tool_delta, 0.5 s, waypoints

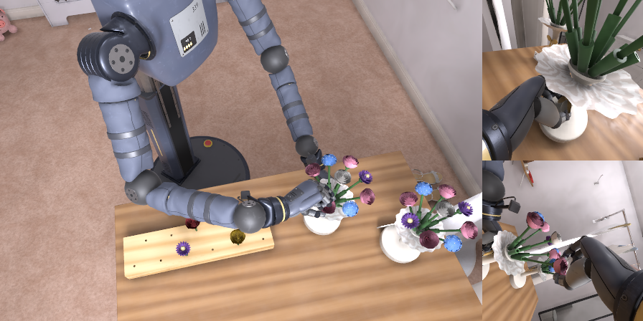R 206 807 337, 76 64 -11, 52 -50 69, 19, tips 15 23 124, 15 69 125, 7 45 63, -10 43 56, -22 42 51. L 261 1053 418, -20 64 -74, -96 0 26, 9, tips 14 -28 124, 16 -60 125, 7 -46 62, -10 -43 56, -22 -42 51. Base. Camera 1095, -1 86 50, 100 1 0

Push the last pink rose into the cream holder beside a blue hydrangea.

R519499519499501500483t503521495i502481495m500500499r500500500l501499501 L500500499499500501491t505480493i503519493m500500500r500500500l501501501 B500500500
